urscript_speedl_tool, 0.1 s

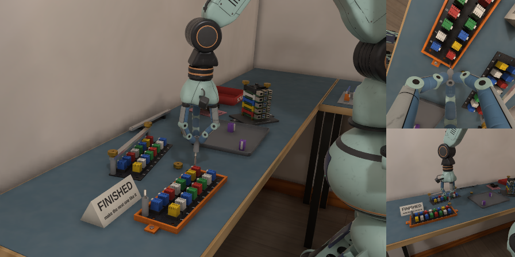R 25 358 940, -1 100 0, -91 -1 42, 9, tips 0 -13 146, 10 6 146, -11 6 146. Base. Camera 465, 2 34 94, 100 -5 0

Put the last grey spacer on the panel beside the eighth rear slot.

speedl(in_tool([0.003, -0.005, 0.087, 0.00, 0.00, 0.00]), a=5)
rq_move(255)
set_thumb([0.000, 0.000, 0.000])
set_index([0.000, 0.000, 0.000])
set_middle([0.000, 0.000, 0.000])
set_base([0.000, 0.000, 0.00])
